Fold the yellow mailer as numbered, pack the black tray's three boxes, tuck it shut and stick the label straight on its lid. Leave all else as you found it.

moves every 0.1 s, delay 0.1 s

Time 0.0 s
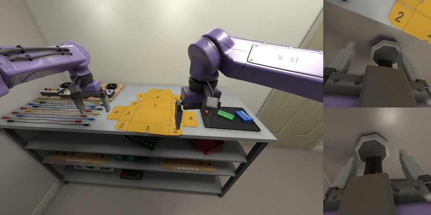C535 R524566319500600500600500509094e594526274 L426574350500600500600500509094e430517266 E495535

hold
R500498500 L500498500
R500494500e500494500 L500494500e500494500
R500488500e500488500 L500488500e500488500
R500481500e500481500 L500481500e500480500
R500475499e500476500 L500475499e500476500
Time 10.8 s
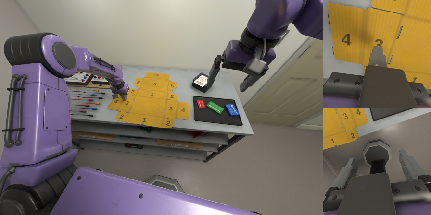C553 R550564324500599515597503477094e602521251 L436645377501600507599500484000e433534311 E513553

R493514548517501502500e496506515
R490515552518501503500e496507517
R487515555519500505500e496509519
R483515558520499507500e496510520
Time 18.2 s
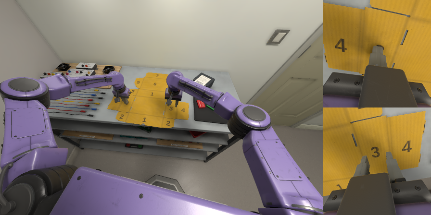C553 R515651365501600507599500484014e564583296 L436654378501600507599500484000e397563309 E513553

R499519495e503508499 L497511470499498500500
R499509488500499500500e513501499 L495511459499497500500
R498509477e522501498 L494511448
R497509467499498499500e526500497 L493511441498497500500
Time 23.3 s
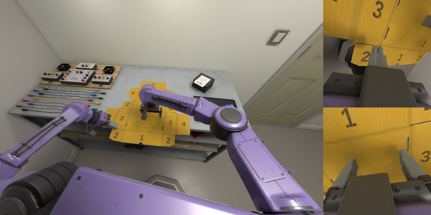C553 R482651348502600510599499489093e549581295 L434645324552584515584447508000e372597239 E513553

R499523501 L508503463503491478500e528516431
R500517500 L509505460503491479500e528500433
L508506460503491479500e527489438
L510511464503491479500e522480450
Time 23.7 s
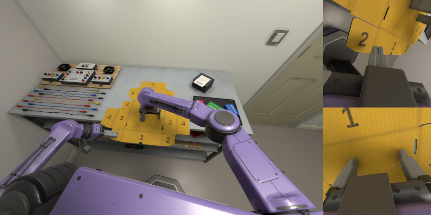C553 R481654349501599511599500489093e547583296 L437647310571566526565425513000e381600217 E513553

L513517470502492479500e512475467
L519527480502492480500e502481486
L525536490502492481500e496496503
L532537502502494485500e489508519
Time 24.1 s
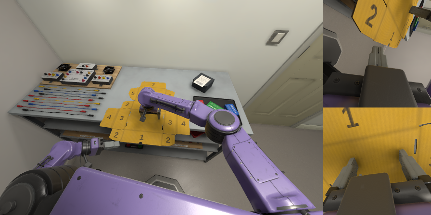C553 R481654349501599511599500489093e547583295 L443654303581549533546413516000e384594209 E513553

L536532511501496490500e485514531
L534518516e481509537
L529505517500499499500e479500538
L518489514499500502500
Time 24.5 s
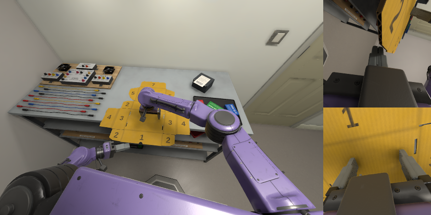C553 R481654349501599511599500489093e547583295 L454662306583541537537409516000e378598220 E513553

L510477510499501503500
L504469511498502504500
L503466514498504505500
L504467520498504506500
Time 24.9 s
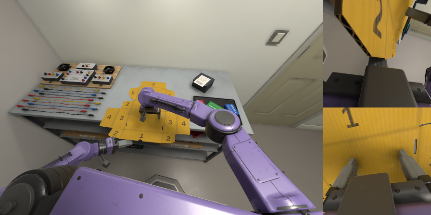C553 R481654349501599511599500489093e547583295 L456652310582546535542411518000e372589227 E513553

L505471525497505507500
R501512500 L505476529497506509500
L506481533496508511500e489483551
L506485536496509512500e493490553
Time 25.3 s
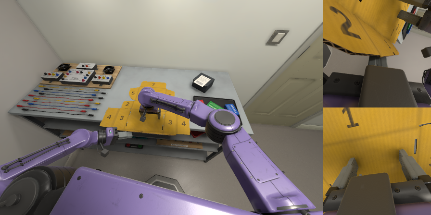C553 R481654349501599511599500489093e547583295 L457645317579554528551416518000e367581241 E513553

L505488538496509513500e497492555
L505494538497509513500e501492557
L505499537498508512500e504490555
L503503528499505509500
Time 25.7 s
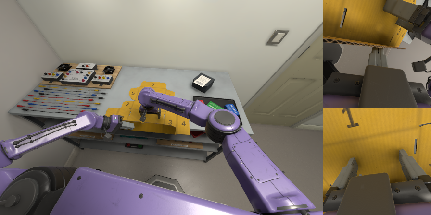C553 R481654349501599511599500489093e547583295 L459643329572567516565426515000e367578260 E513553

L500503515500503506500
L497500495504506506500
R500512500 L493497479508512508500
L487499470511516510500
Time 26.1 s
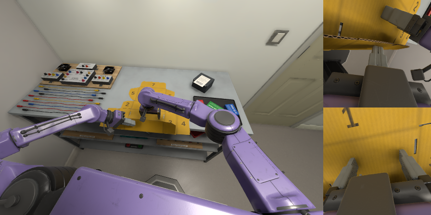C553 R481654349501599511599500489093e547583295 L458642328569571514571430508000e367578262 E513553

L481502468511518511500
L477504472511518512500
L476505477511518512500
L477506484512519512500
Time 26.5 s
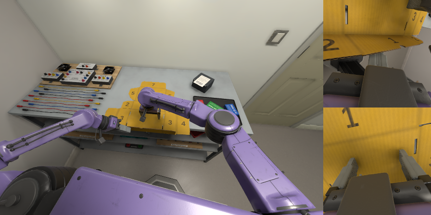C553 R481654349501599511599500489093e547583295 L452643318562578511578440484000e366579250 E513553

L478506491512519512500
L480507497512519512500
L481507501511518511500
L481506503511518511500
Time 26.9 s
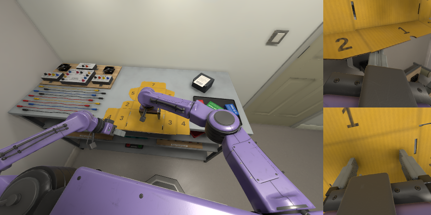C553 R481654349501599511599500489093e547583295 L445645315553584510579454459000e367579245 E513553

L482505505511518511540
L486504510511518512540
L490503516511519512540
L495503521510519512540
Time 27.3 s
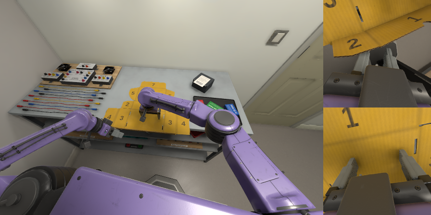C553 R481654349501599511599500489093e547583295 L440646318543590511571474435057e366579246 E513553

L500502524508520511540
L505502523507520510523
R501512500 L510502522505521510500
L516502516504522509500
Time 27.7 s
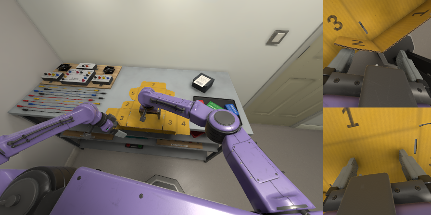C553 R481654349501599511599500489093e547583295 L441647324535593509559486420094e367577259 E513553

L520503511503523508500
L522504504503523506500
L523505498502523505460
L517504498502520503460
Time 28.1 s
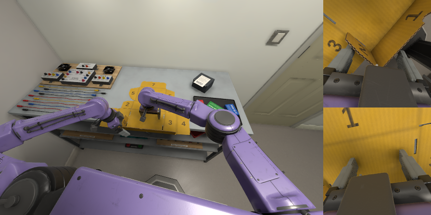C553 R481654349501599510599500489093e547583295 L449648325528596503533494406061e369575272 E513553

L510504500501517502460
L505503503501514500490
L502503504500513500466
L502503504500513500500
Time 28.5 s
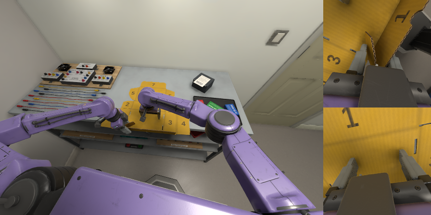C553 R481654349501599511599500489093e547583295 L451648325528596500518495402042e371574277 E513553

L502504505500513500500
L501503503500509500500
hold
hold
